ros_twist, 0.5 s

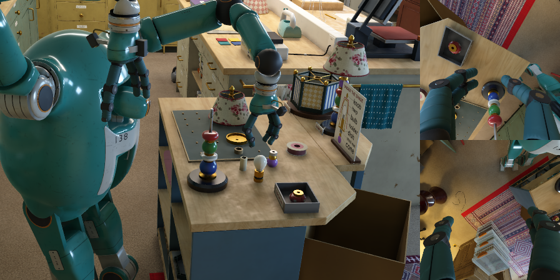R 308 -315 1248, 0 0 -100, 0 100 0, 126, tips 0 -75 146, 12 74 147, -12 74 147. L 482 168 999, 0 0 -100, -58 -81 0, 41, tips 0 29 145, 12 -29 147, -12 -29 146. Base. Camera 806 -1227 1651, -29 86 -42, 94 35 6

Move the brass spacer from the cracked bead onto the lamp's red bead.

right_twist: {linear: {x: 0.000, y: 0.000, z: 0.000}, angular: {x: 0.00, y: 0.00, z: 0.00}}
right_gripper: {position: 0.126}
right_thumb: {thumb_x: 0.000, thumb_y: 0.000, thumb_z: 0.000}
right_index: {index_x: 0.000, index_y: 0.000, index_z: 0.000}
right_middle: {middle_x: 0.000, middle_y: 0.000, middle_z: 0.000}
left_twist: {linear: {x: 0.136, y: 0.134, z: -0.192}, angular: {x: 0.00, y: 0.00, z: 1.26}}
left_gripper: {position: 0.042}
left_thumb: {thumb_x: 0.000, thumb_y: 0.001, thumb_z: -0.002}
left_index: {index_x: 0.000, index_y: 0.003, index_z: -0.002}
left_middle: {middle_x: 0.000, middle_y: 0.002, middle_z: -0.002}
cmd_vel: {linear: {x: 0.000, y: 0.000}, angular: {z: 0.000}}
